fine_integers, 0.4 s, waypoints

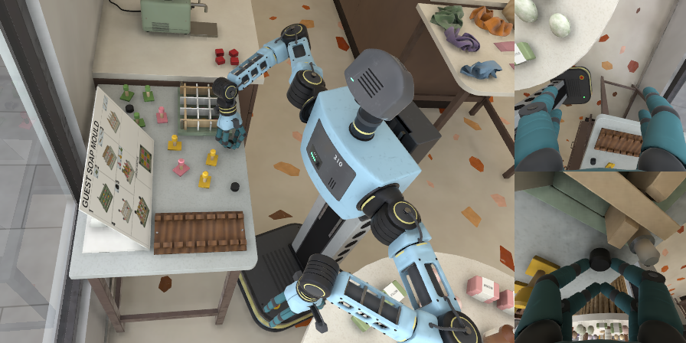R 229 -337 885, -8 37 -93, -98 -21 0, 24, tips 19 -20 130, 19 20 131, -19 6 126, -19 -6 126. L 345 296 1050, 0 0 -100, 100 -5 0, 112, tips 19 66 131, 19 -66 131, -19 -66 131, -19 66 131. Base. Camera 691 454 2031, -35 -46 -81, -90 41 16
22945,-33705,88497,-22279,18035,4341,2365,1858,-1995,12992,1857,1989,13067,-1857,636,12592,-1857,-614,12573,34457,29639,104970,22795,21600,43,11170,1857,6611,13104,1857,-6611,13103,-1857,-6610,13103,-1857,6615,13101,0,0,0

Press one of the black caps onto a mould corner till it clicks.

22934,-34069,92323,-21761,18572,4265,875,1858,-505,12533,1857,-186,12180,-1857,-22,12367,-1857,43,12348,34485,29624,104973,22791,21595,31,11170,1857,6611,13104,1857,-6611,13103,-1857,-6610,13103,-1857,6615,13101,-6,5,0
